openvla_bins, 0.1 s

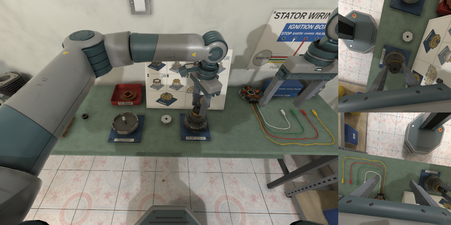R 393 -35 513, 0 64 77, -100 -1 1, 110. L 125 -21 615, 0 64 77, -38 -71 59, 51. Base. Head 0 50. Camera 1362, 0 -64 -77

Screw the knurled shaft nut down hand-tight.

128 128 128 128 128 128 218 128 128 128 128 101 96 102 128 128 128 128 128
